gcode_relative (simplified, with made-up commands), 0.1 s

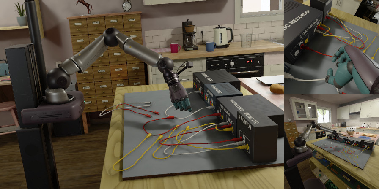R 664 -169 67, 37 4 -93, -3 -100 -6, 11, tips 17 28 107, 17 65 108, 7 44 74, -10 40 66, -21 39 59. Base. Camera 419 -1499 547, 3 96 -28, 100 -5 -8

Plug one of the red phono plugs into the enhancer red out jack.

G91 G1 X-18.5 Y10.1 Z-0.7 A-0.6 B-0.5 C0.1 S11.0
